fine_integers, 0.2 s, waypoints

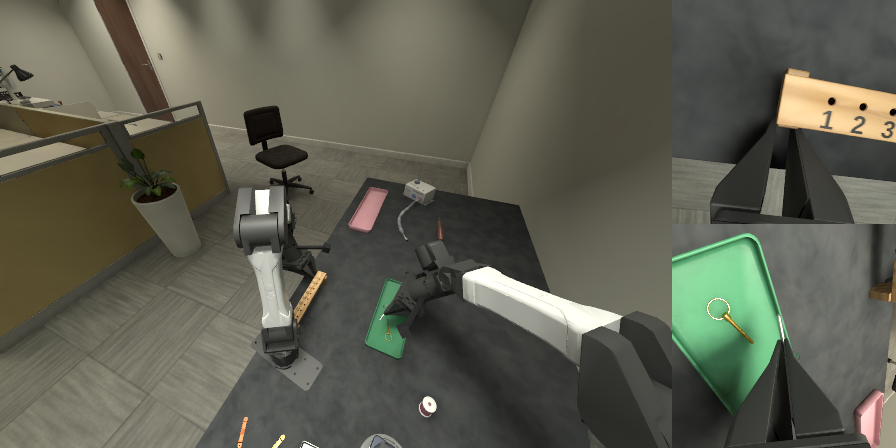R 278 114 70, -2 57 -82, -7 82 57, 3. L 298 380 17, 5 -36 -93, -99 -16 1, 13. Camera -88 46 657, 65 42 -63, 54 -84 0
27766,11407,6998,-1180,29930,9369,255,29795,37953,1655,21862,-18569,3989,1283

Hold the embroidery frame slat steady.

27126,12960,7280,-3025,29017,9924,0,29796,37952,1656,21867,-18578,3963,283
